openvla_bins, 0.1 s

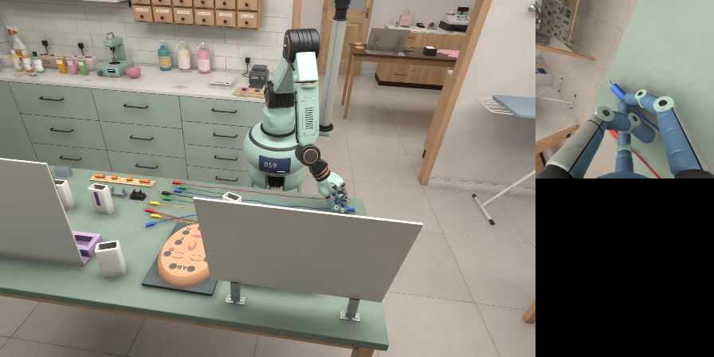R 283 104 1206, 59 74 32, -78 43 45, 14, tips 0 29 102, 8 3 144, -7 2 143. Base. Camera 755, 4 -84 -54

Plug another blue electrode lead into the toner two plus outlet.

124 118 118 127 118 136 0 128 128 128 128 128 128 128 128 128 128 128 128
